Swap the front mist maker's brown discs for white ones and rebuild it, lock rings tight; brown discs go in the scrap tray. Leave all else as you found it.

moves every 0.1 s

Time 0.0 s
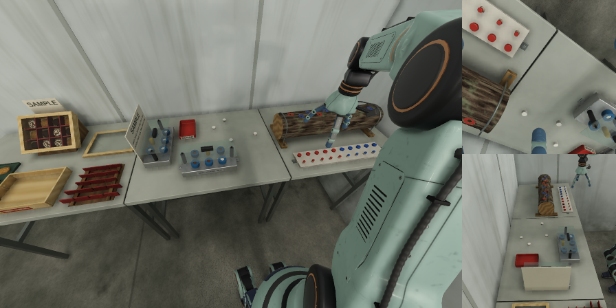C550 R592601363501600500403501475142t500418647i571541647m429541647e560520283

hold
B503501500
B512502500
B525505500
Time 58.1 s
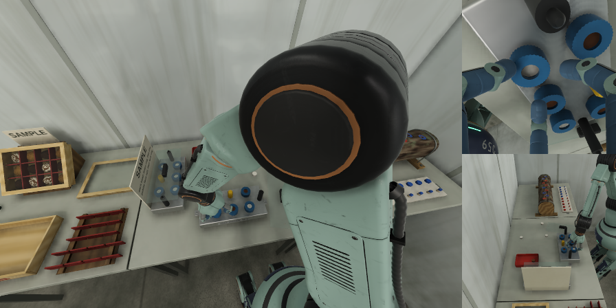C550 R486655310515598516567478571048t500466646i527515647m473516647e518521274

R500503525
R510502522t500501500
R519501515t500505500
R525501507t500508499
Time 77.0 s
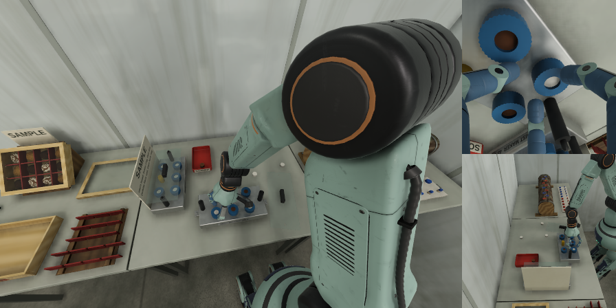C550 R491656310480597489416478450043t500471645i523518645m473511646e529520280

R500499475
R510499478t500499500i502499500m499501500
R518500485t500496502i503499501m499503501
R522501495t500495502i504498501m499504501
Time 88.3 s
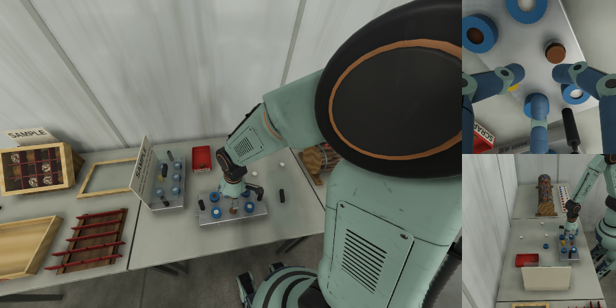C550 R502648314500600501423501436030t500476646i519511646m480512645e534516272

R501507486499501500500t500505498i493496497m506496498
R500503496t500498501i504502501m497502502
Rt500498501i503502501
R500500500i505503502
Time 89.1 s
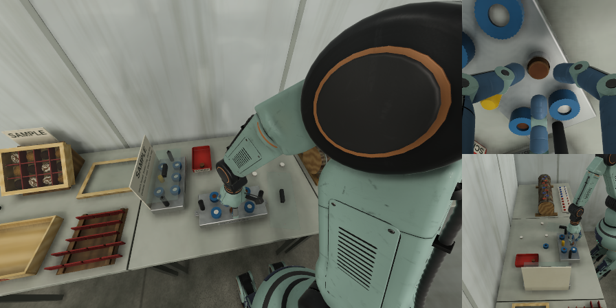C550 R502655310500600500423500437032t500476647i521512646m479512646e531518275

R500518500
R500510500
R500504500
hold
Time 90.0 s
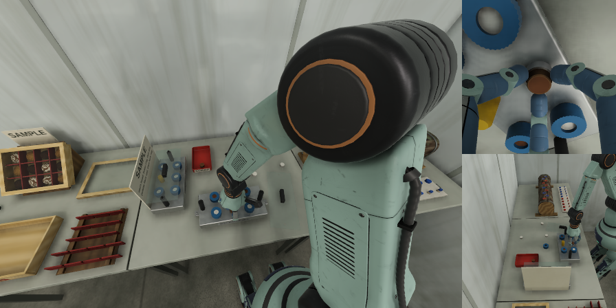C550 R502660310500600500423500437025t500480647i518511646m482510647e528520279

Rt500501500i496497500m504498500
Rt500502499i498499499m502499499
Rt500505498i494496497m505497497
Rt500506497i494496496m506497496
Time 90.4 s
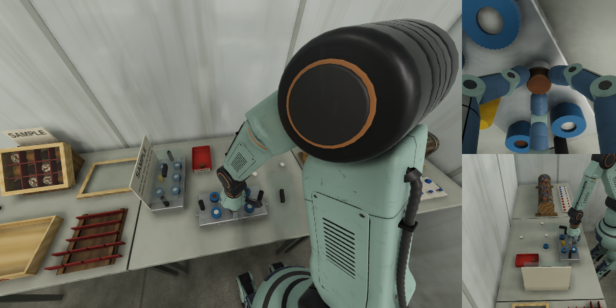C550 R502660310500600500423500437021t500481647i516510647m484509646e528520279

R500500500t500507498i493496497m507496497
R500495500t500507497i492495496m507496497
R500489500t500508497i491495496m508495497
R500481500i491494496m508495496
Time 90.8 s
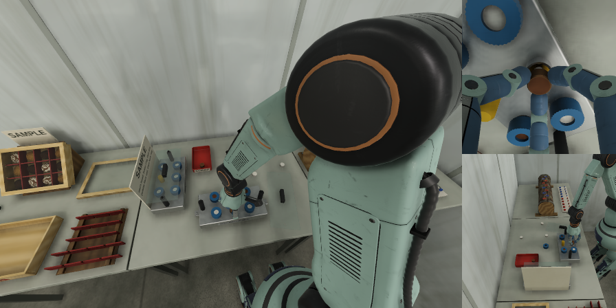C550 R503657310500600500423500437019t500483646i515509646m485509646e529519277

R500475500
R500476500
R500482500
R500490500
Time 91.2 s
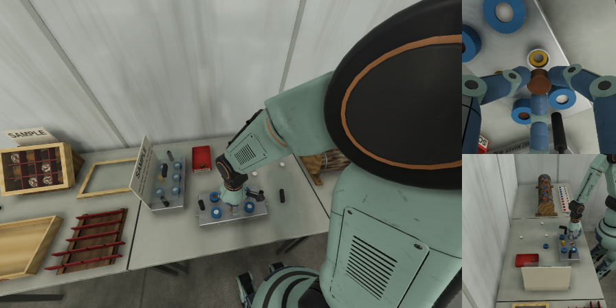C550 R502648310500600500423500437019t500483646i515509646m485509646e534515270

hold
hold
hold
R492501514500503500500
R482502529500505500500
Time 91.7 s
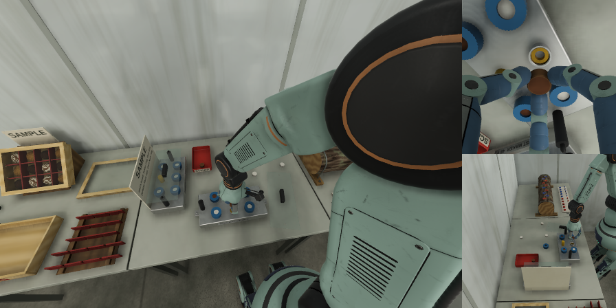C550 R501647313500600500422500438019t500483646i515509646m485509646e533515271

R474503542500507500500
R469504550500510500500
R466504554500513500500
R466504555500513500500
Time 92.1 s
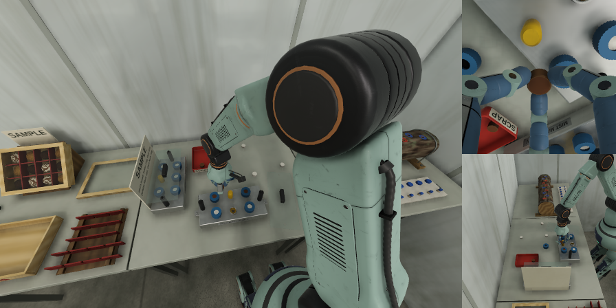C550 R489649333501600499413500450019t500483646i515509646m485509646e525524284

R466504556501514501500
R465504555501514501500
R466504555501514500500
R466505555501514500500
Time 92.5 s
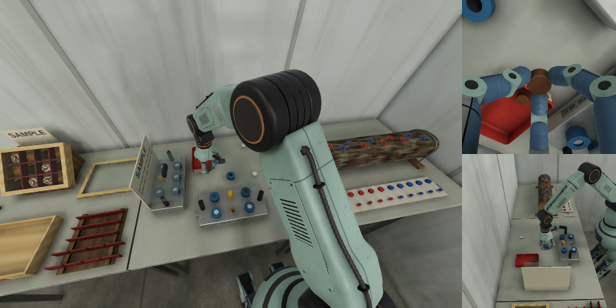C550 R474650357501600499405500469019t500483646i515509646m485509646e515539299

R467506554501512501500
R468508551501510501500
R475511540501508500500
R483513527501505500500
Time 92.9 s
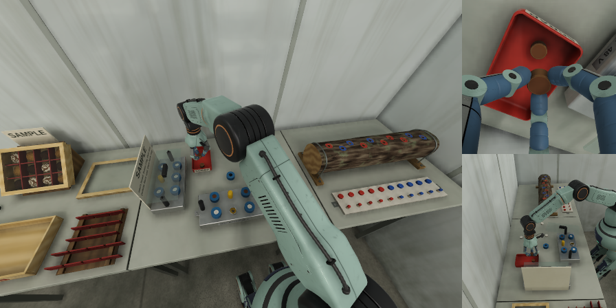C550 R461654378501600499401501485019t500483646i515509646m485509646e506562310

R492508513501502501500
R498503504501501501500
hold
hold
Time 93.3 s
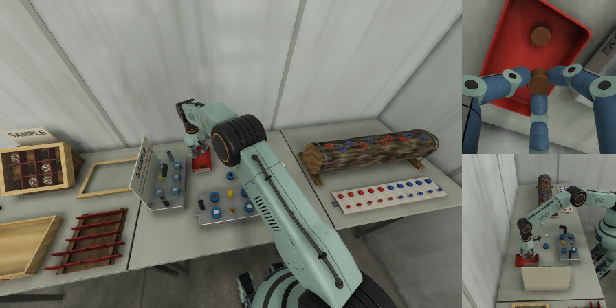C550 R459656382500600500401500487019t500483646i515509646m485509646e504568313

R500511501
R501522501
R501526500
R500524500
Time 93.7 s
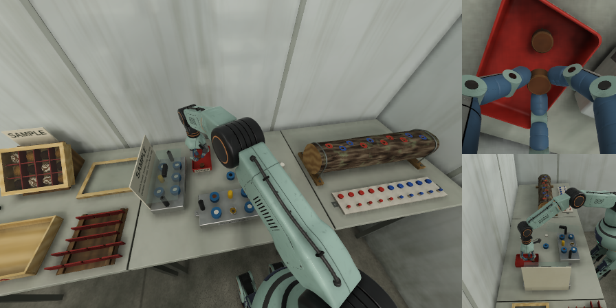C550 R459664382500600500401500487019t500483646i515509646m485509646e504571314

R500520500
R500516500
R500510500
R500504500t500505498i493495497m506497498
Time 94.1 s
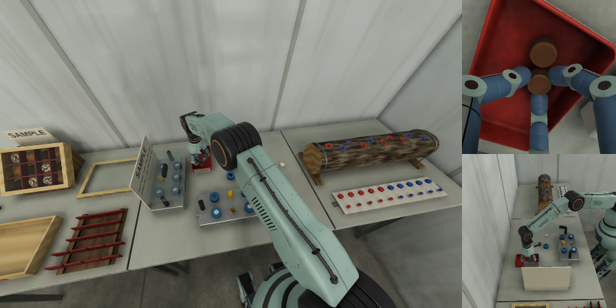C550 R459671382500600500401500487019t500483646i515509646m485509646e503575315

Rt500502499i498498499m502499499
Rt500499500i501501500m499501500
Rt500497500i503502500m497501500
Rt500496500i503502500m497502500
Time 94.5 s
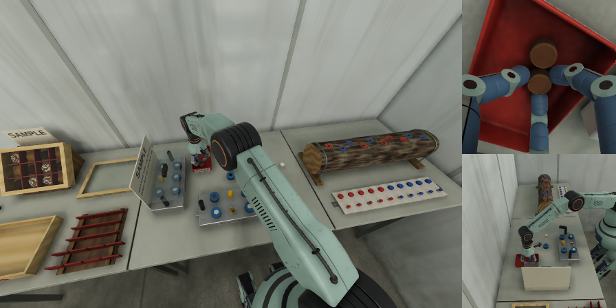C550 R459671382500600500401500487023t500481647i517510647m484510646e503575315

hold
Rm498501500
Rt500499500
R500498500t500499500i501500500
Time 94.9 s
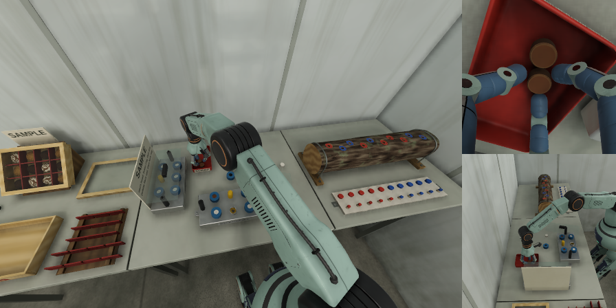C550 R459671382500600500401500487028t500478647i519512647m481511646e503575315

R500490500m499500500
R501481499
R507479497
R517483495t500496500i503502500m496502500
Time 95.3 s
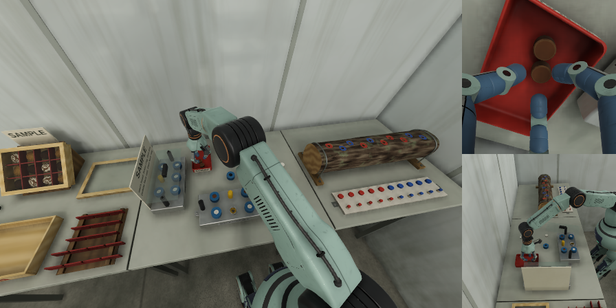C550 R461664381500600500401500487030t500477647i520512647m480511646e505570314

R533489491
R547494487t500497500
R556497485
R557499485
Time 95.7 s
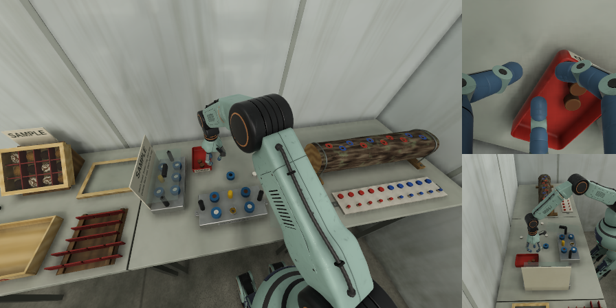C550 R482661375500600500401500487037t500473647i523513647m477513646e515554311

R557500484
R557501484
R558500484
R557500484
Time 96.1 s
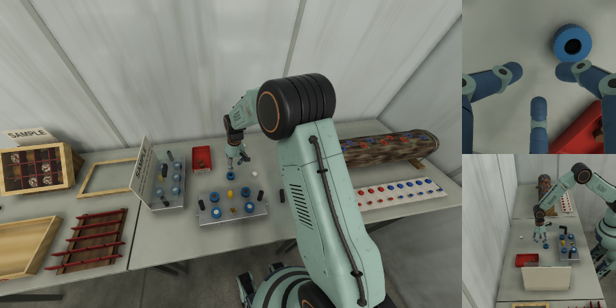C550 R507661368499600500401499487037t500473647i523513647m477513646e527542307

R555501485
R552501486
R543500488
R530500492
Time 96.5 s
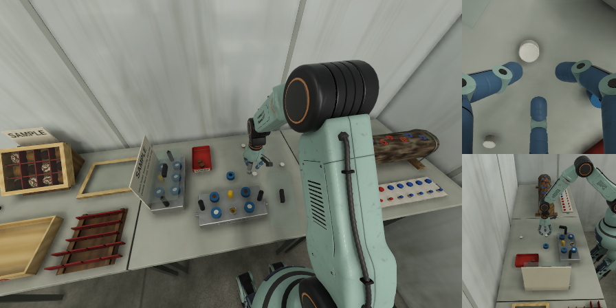C550 R528662362500600500401500487037t500473647i523513647m477513646e537536304

R514500496
R504500499
hold
hold
R502513499i499499500
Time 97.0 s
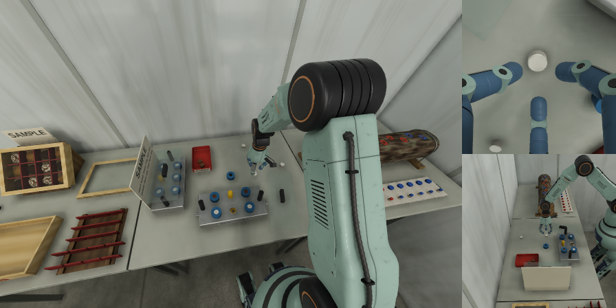C550 R530662362500600500401500487037t500473647i523513647m477513646e539535304

R503524498t500504499i495497498m504498499
R503525499t500502500i499499500m502499500
R501519500t500503499i496498499m504498499
R500511500t500499501i501501501m499501501
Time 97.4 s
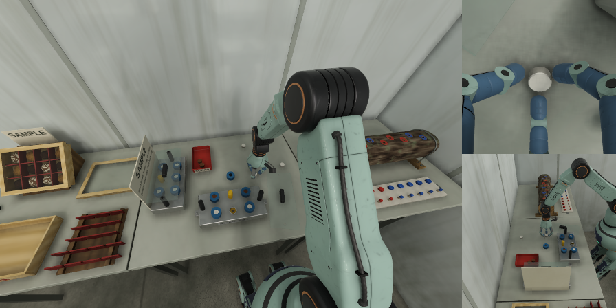C550 R531671361500600499401500487032t500476646i520512646m479512646e539540308

Rm500500501
Rt500499501m499501501
R500500500t500505500i496497500m504498500
Rt500506500i496497500
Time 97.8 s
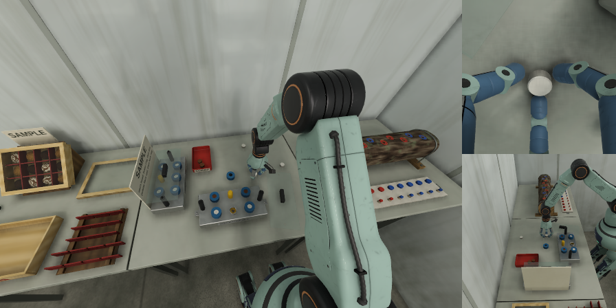C550 R531672361500600500401500487029t500477647i519511647m480512647e539541309

Rt500506500i496497500m505497500
Rt500506500i496497500m504497500
Ri496498500m504497500
Rt500502499i497499499m503499499
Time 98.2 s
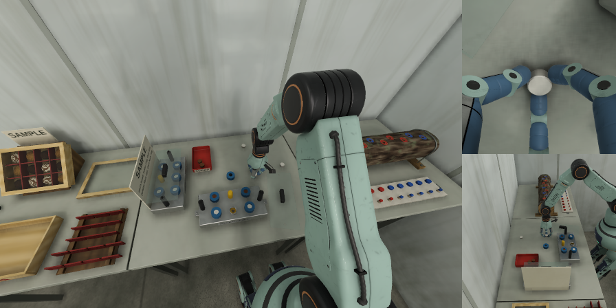C550 R531672361500600500401500487021t500482648i516509647m483509647e539541309

Rt500505497i493496496m507496496
Rt500508495i490494494m510494494
R500499500t500508496
R500491500t500507497i491495496m509495496
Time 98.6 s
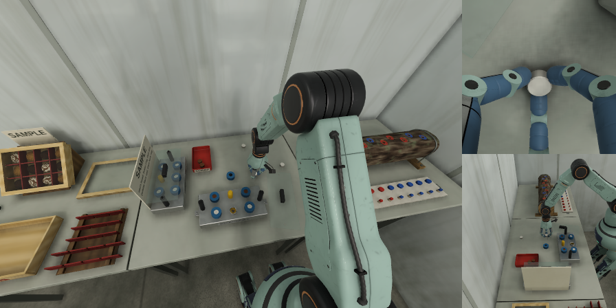C550 R531672361500600500401500487019t500483646i515508646m484509646e539541309

R500483500
R500480500
R500481500
R500489500
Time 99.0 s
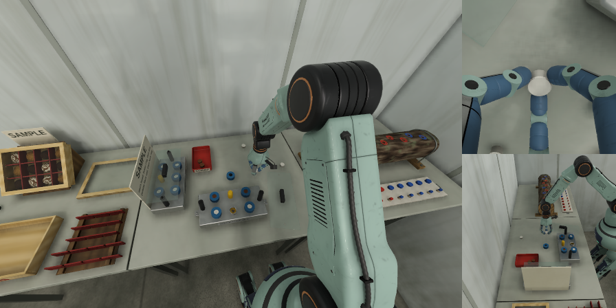C550 R531664361500600500401500487019t500483646i515508646m484509646e539536305

hold
R500500500
hold
R499497499
R497486495500497500500
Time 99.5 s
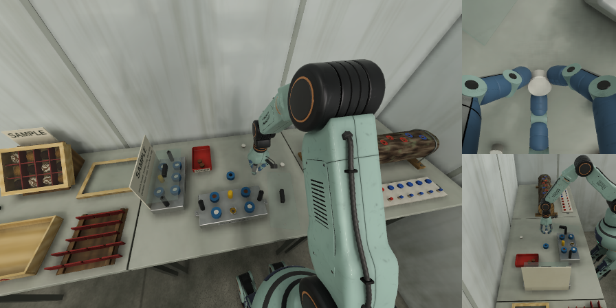C550 R531663361500600500401500487019t500483646i515508646m484509646e539535304

R493473488500494500500
R485469472501490500500
R476474456500486500500
R471483447499483500500
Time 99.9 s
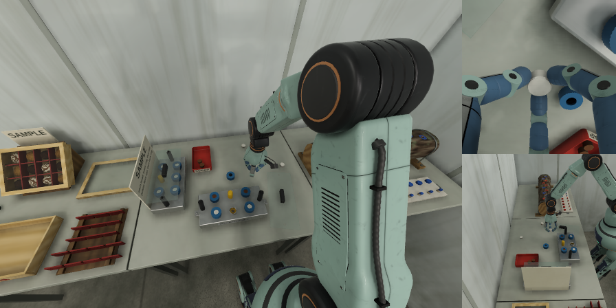C550 R525651350500600501404500472019t500483646i515508646m484509646e538525291

R470492445499482500500
R469496443500482500500
R469497444500483500500
R471500447499484501500
